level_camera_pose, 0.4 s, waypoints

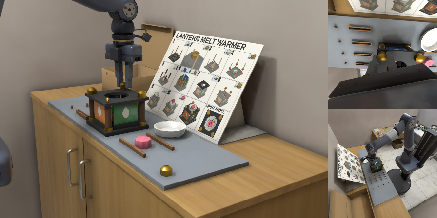R -119 287 1236, 0 100 0, 80 0 -59, 26. Base. Camera 414, 0 29 96, 100 -1 0
R470572559500600500580500441026 B500500500

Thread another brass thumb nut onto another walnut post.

R470572559500600500500500400014 B500500501
